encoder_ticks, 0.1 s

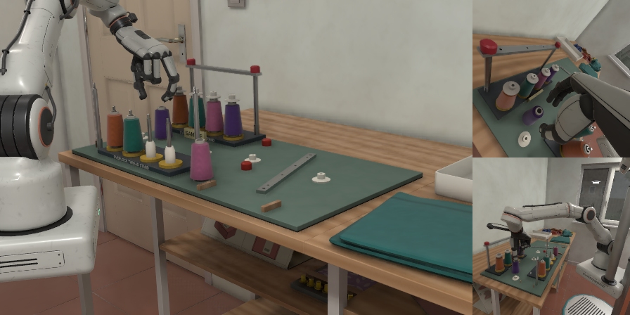R joints -77 45 55 -73 117 74, 337 612 147, 0 0 -100, 82 -58 0, 58, tips 21 27 176, 34 106 178, 9 106 178, -14 57 94, -30 55 85. Torso joints 424. Base. Camera 281 -1173 466, 15 95 -28, 99 -17 -3
1172,2555,2674,1213,3381,2893,58,21,27,176,34,106,178,9,106,178,-14,57,94,-30,55,85,424,0,0,2048

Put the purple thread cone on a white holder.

1173,2557,2670,1211,3385,2890,58,21,27,176,34,106,178,9,106,178,-14,57,93,-30,55,85,424,0,0,2048
